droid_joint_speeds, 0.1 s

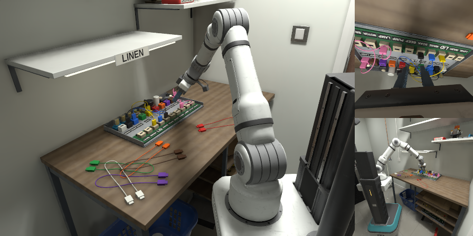R joints 79 35 94 -134 -39 87, 283 -615 144, 51 -24 -82, 35 94 -5, 31. Torso joints 471. Base. Camera 268 553 651, 1 -88 -47, -100 1 -4

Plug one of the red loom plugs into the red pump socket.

[0.41, 0.10, -0.14, -0.35, -0.98, -1.23, 0.72, 0.000, 0.000, 0.000, 0.00]
